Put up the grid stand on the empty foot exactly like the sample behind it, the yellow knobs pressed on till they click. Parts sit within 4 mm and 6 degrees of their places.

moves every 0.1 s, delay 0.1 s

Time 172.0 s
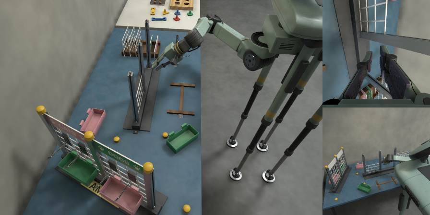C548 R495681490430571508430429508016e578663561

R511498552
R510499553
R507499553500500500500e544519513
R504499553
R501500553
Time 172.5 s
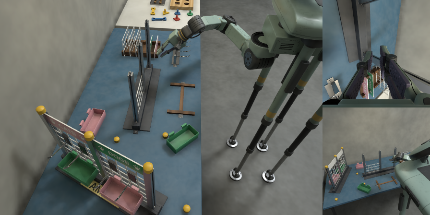C548 R500680518430571508430429508016e603672570

R497501553500500500500
R492501552
R488502552499500500500
R483503550
R479505549
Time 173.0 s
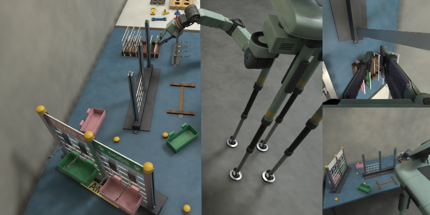C548 R496681543430571507429430509016e614677571

R474506547501500501500
R471507545
R469508542
R467509542
R466510539
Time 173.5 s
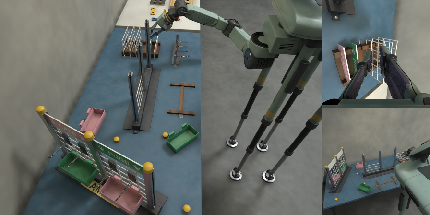C548 R480685571430571507429430508016e606677570

R467511536
R471511528
R477510519
R486505509
R495501502
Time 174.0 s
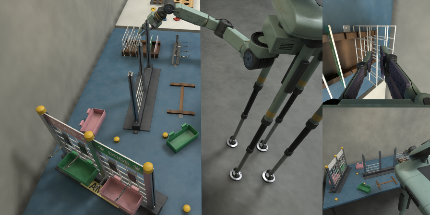C548 R468690584430571507429430508016e596677568

hold
hold
hold
hold
R492507500500501500500
R485514501
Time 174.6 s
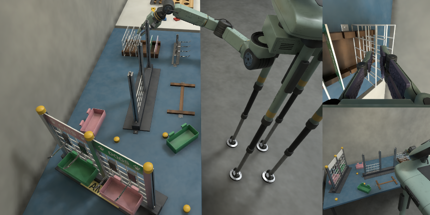C548 R467690584430571508430429508016e595677568

R482518501500501499500
R484516502
R490509501
R495505501
hold
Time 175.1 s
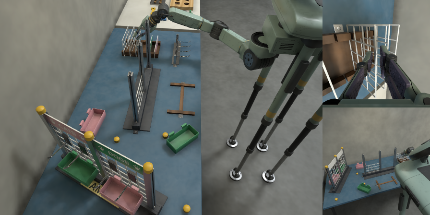C548 R460698585431571509429430509016e588678565

hold
R500500500500500500484
hold
hold
hold
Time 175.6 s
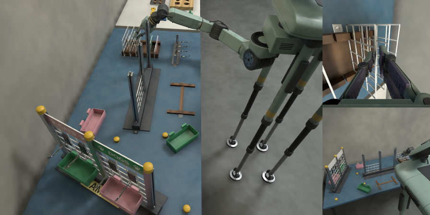C548 R459698585430571509429430509009e588678565

hold
hold
R500497500
R500486500e498497499
R500472499
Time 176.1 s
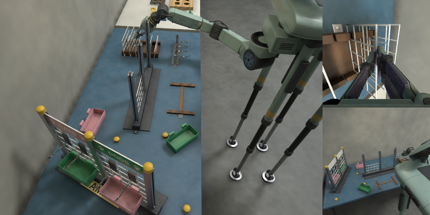C548 R459697585431571509429430509004e587678565

R499461495
R497455491501502500500
R495453482502503499500
R492452474503504499500
R492454469502505500500
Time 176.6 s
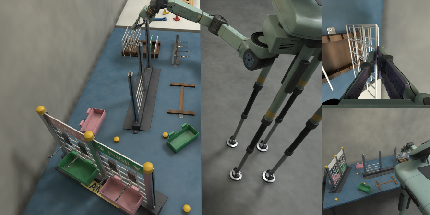C548 R458678581431572511429430510004e584667564

R491456466502505500500
R491457464503505500500
R491460464503504500500
R491461462502504500500
R491460460502503500500
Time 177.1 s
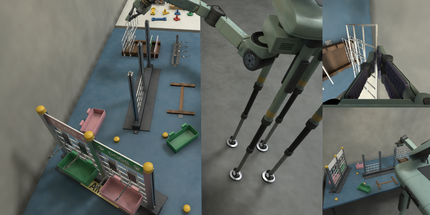C548 R453655563433571520430430513004e575650558

R492461458502503500500e479474477
R492463458502502500500
R492465457
R493466456502500500500
R495468455502499501500
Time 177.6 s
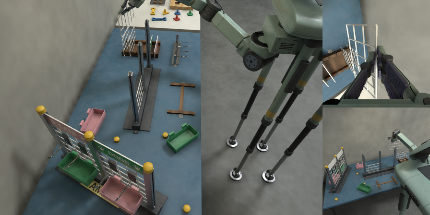C548 R448634541434571525430430515004e564636545

R495469453501498501500
R496471451500497500500e482486469
R498472449500496500500e480492468
R500477450500495500500e485492472
R502478450500495501500
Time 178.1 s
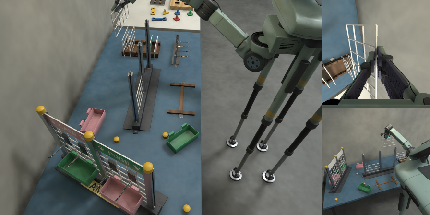C548 R446618515433571523430430511004e555627529

R505480448500495501500
R508483446500495501500
R511486446500495500500e493492477
R514489447499495500500e489499477
R517492448e490501479
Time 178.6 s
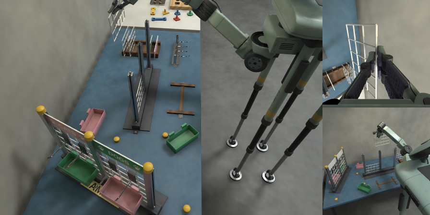C548 R449608487431570517429429504004e551621516

R520495449499498500500
R523497449500498500500
R526500450
R527504452499499500500
R527506455
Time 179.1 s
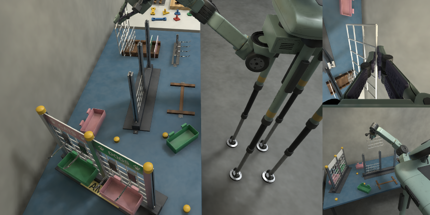C548 R461606456430570513430429502004e547619505

R523509465499500499500e495502486
R517511475
R509509486
R503503497500501500500
hold
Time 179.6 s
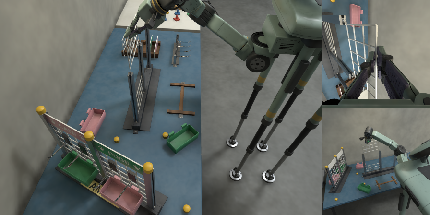C548 R470610442430570512430429503004e546620501

R500500500
hold
R500503499502500500500
R501506499503500500500
R501508498
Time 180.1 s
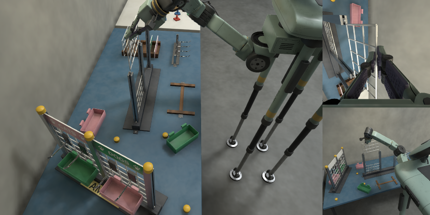C548 R470612442430570514430429503004e546620501

R500507499
R499505498
R499503497499500500500
R500502500497500501500
R501503504496500501500
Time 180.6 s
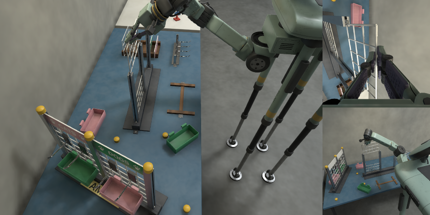C548 R470615441430570514430429503004e545621501

R501504507495500500500
R501505505496500500500
R501503503498500500500
hold
hold
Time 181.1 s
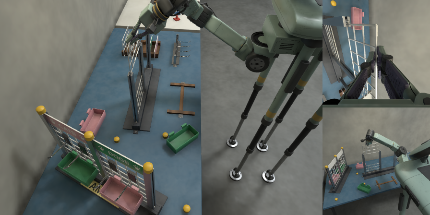C548 R471616443429570509430429508004e545624506

R500500499
hold
hold
R500511501
R500524502
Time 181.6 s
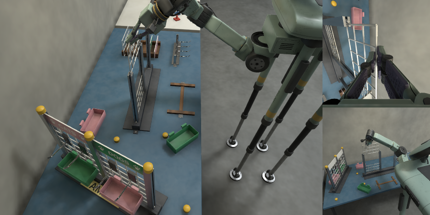C548 R471617443429570509430429508004e545624506

R500537502
R500544501e493526515
R500547500e493528514
R500548500e495527514
R500548501e496526513
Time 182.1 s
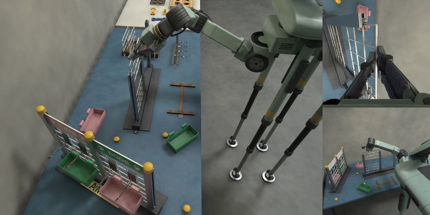C548 R471638443429570509431428508004e542635513

R500546501e496526511
R501537500e497520507
R501529500e499515507
R500517500
R500508500
